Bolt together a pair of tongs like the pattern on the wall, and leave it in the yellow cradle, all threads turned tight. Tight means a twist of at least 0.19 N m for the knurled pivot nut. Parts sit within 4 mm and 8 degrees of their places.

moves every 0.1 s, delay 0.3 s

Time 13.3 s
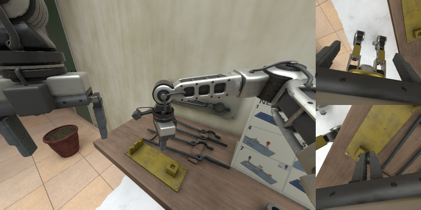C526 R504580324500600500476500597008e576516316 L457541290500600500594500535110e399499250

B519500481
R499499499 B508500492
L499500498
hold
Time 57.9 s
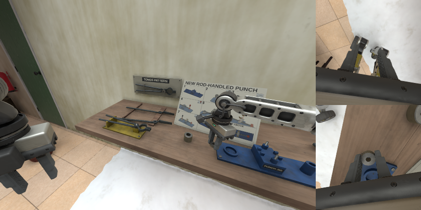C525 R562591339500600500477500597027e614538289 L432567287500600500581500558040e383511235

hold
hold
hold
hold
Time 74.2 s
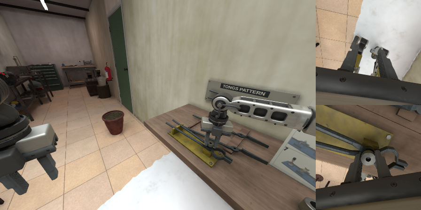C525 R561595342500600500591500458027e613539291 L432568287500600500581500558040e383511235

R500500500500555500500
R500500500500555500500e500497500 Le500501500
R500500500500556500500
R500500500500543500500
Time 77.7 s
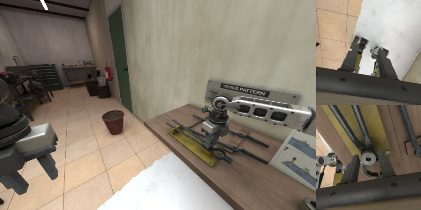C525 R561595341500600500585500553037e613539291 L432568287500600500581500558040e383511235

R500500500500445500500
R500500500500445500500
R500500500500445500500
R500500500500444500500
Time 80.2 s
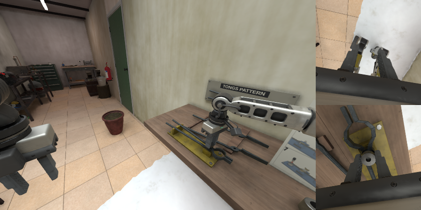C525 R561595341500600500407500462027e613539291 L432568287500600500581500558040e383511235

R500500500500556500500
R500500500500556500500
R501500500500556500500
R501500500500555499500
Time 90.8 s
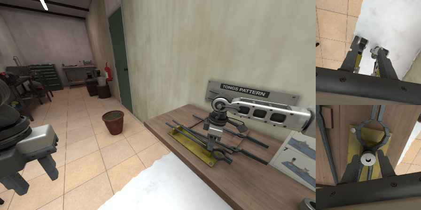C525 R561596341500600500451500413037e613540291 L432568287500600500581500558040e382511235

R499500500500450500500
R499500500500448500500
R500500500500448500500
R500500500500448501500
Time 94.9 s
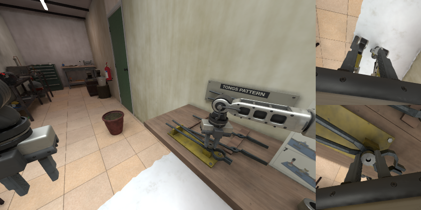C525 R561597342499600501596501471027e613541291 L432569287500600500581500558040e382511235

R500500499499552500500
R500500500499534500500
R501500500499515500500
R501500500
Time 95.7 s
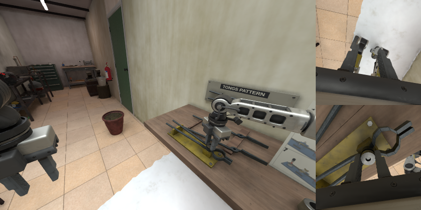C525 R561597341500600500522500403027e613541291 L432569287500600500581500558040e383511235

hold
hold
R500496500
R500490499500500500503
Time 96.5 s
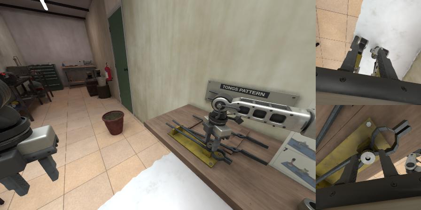C525 R561595341500600500519500402046e613541291 L432569287500600500581500558040e382511235

R498463478
R498468478
R499478484
R499487490
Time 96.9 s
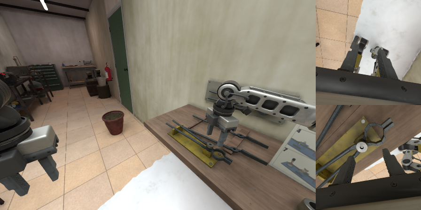C525 R560581336500600500519500402058e614539289 L432569287500600500581500558040e382511235

R499493495
R500498499500500500503
R500500500
hold
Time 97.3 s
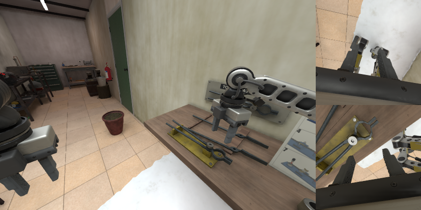C525 R560570329500600500519500402058e615537288 L432569287500600500581500558040e383511235

hold
hold
hold
hold
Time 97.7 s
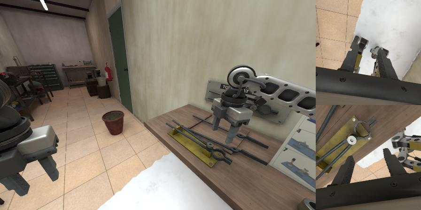C525 R560569329500600501519501402061e615537288 L432569287500600500581500558040e382511235

hold
hold
hold
hold
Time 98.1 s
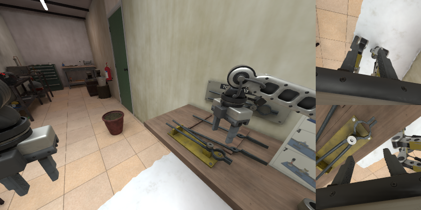C525 R560569329500600500519500402061e615537288 L432569287500600500581500558040e383511235

hold
hold
hold
hold
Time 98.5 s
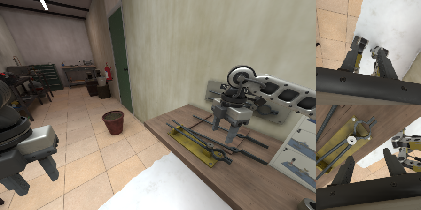C525 R560569329500600500519500402061e615537288 L432569287500600500581500558040e382511235

done
